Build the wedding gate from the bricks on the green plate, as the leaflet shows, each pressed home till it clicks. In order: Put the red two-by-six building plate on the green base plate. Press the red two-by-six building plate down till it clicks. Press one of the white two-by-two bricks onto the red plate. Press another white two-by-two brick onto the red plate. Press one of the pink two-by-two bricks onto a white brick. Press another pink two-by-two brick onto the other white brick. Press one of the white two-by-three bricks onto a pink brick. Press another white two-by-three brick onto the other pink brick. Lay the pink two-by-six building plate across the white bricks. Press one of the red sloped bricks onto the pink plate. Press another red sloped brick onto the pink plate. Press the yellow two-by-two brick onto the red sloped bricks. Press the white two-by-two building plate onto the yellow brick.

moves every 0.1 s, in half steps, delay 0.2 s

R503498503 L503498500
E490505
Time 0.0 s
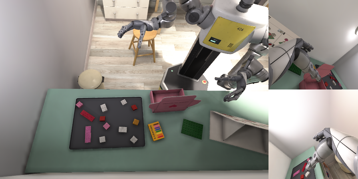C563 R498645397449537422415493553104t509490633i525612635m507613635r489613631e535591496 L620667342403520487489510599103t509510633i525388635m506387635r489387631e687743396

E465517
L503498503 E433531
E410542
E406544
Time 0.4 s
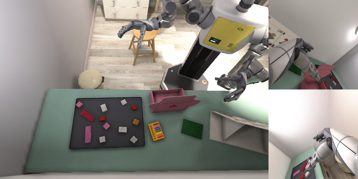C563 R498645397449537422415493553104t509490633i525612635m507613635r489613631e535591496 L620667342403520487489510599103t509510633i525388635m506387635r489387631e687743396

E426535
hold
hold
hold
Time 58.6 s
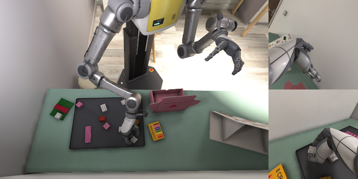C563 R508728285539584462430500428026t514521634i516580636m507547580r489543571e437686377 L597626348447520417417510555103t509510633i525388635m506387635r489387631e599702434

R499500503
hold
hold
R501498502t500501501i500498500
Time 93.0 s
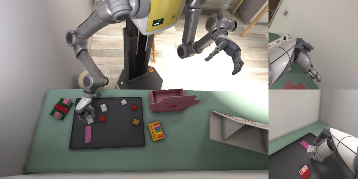C563 R441717309527584453413500450014t515529634i516571635m507548568r489546560e414678427 L597626348447520418417510555103t509510633i525388635m506387635r489387631e599702434

R429490518500540500500t502534487e514514502
R429492518500540500500t502534487
R431492517501540502500t502534487
R433492516501540502500t502534487
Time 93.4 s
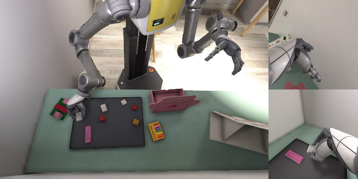C563 R425715312513584447403501476014t515529634i516571635m507548568r489546560e417681429 L597626348447520418417510555103t509510633i525388635m506387635r489387631e599702434

R434492514501540502500t502534486e513516481
R434494514500542500500t502534486e512514477
R435496516500542500500t502534487e513514475
R437500515501540502500t502534487e514514472
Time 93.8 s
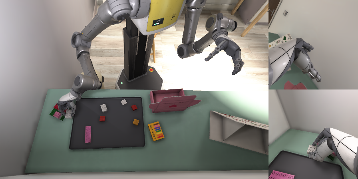C563 R410713315498584446400500504014t515530634i516571635m507548568r489546560e420684428 L597626348447520417417510555103t509510633i525388635m506387635r489387631e599702434

R438504514501538502500t502534487i506466485e511514471
R448508512500532500500t502534487
R457512510500526500500t502534486
R472514506501518502500t502534487
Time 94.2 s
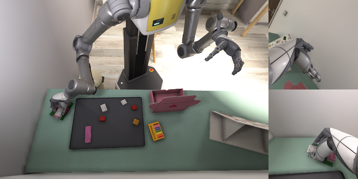C563 R397714318484584448405500531014t515530634i517571635m507548568r489546560e422686423 L597626348447520418417510555103t509510633i525388635m506387635r489387631e599702434

R483514505501512502500t502534487
R495510504t502534487
R499502503t502534487
Rt502534487
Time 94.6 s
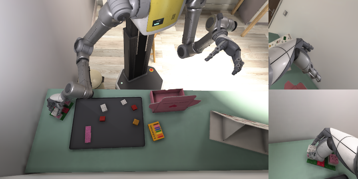C563 R391717319478584451409500541014t515530634i519571635m507548568r489546560e424688420 L597626348447520418417510555103t509510633i525388635m506387635r489387631e599702434

Rt503534487
R501498502500502500500t503534487
R501500502501506497500t503534487
R500500500501508493500t503534487
R500502500t503534487
